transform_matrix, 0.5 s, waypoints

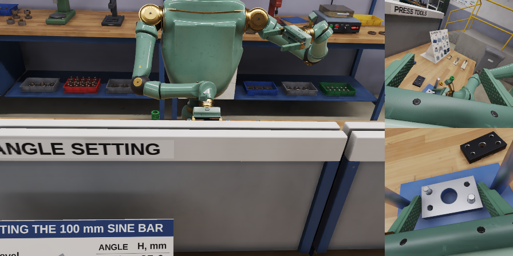R 487 -11 50, 80 -2 -60, -2 -100 0, 92. L 423 225 426, 32 -94 -7, -93 -33 13, 110. Base. Camera 1631 -187 806, -84 8 -53, 7 100 4
right matrix: 0.601 -0.025 0.799 0.487 -0.011 -1.000 -0.023 -0.011 0.799 0.005 -0.601 0.050; gripper: 0.092
left matrix: 0.148 -0.935 0.323 0.423 -0.023 -0.330 -0.944 0.225 0.989 0.133 -0.070 0.426; gripper: 0.110
base: 0.000 0.000 0.000

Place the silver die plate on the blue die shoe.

right matrix: 0.600 -0.025 0.800 0.487 -0.010 -1.000 -0.023 -0.011 0.800 0.006 -0.600 0.049; gripper: 0.107
left matrix: 0.148 -0.935 0.323 0.423 -0.023 -0.330 -0.944 0.225 0.989 0.132 -0.070 0.426
